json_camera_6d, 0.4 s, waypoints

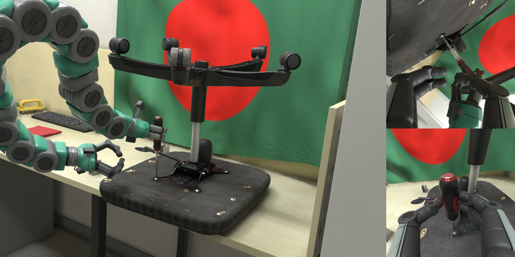R -122 11 1367, 49 11 86, 84 22 -50, 25, tips 0 -21 144, 12 21 146, -12 21 146. L -223 96 1326, 88 7 47, -23 -80 55, 12, tips 0 15 129, 12 -14 130, -12 -14 130. Camera 591, 7 -97 -25
{"right": {"position": [-0.122, 0.011, 1.367], "rotation": [0.244, -0.970, -0.010, 0.836, 0.216, -0.505], "gripper": 0.025, "thumb": [0.000, -0.021, 0.144], "index": [0.012, 0.021, 0.146], "middle": [-0.012, 0.021, 0.146]}, "left": {"position": [-0.223, 0.096, 1.326], "rotation": [-0.422, 0.590, 0.688, -0.228, -0.804, 0.549], "gripper": 0.012, "thumb": [0.000, 0.015, 0.129], "index": [0.012, -0.014, 0.130], "middle": [-0.012, -0.014, 0.130]}}

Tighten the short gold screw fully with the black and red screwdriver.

{"right": {"position": [-0.123, 0.011, 1.370], "rotation": [0.294, -0.954, -0.060, 0.667, 0.250, -0.702], "gripper": 0.010, "thumb": [0.000, 0.007, 0.131], "index": [0.012, -0.002, 0.136], "middle": [-0.012, 0.000, 0.138]}, "left": {"position": [-0.223, 0.096, 1.326], "rotation": [-0.421, 0.590, 0.689, -0.227, -0.804, 0.550], "gripper": 0.012, "thumb": [0.000, 0.015, 0.129], "index": [0.012, -0.014, 0.130], "middle": [-0.012, -0.014, 0.130]}}
